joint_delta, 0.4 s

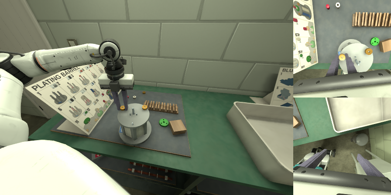R joints -12 130 27 103 -49 90 -153, 383 -349 289, 0 0 -100, 0 -100 0, 128. L joints 114 72 -101 118 -78 97 -104, 375 331 159, 0 0 -100, 50 -86 0, 25. Torso joints 369. Head 32 38. Camera 142 46 491, 67 42 -61, 53 -85 0

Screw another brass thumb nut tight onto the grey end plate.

L498501503502499501494475
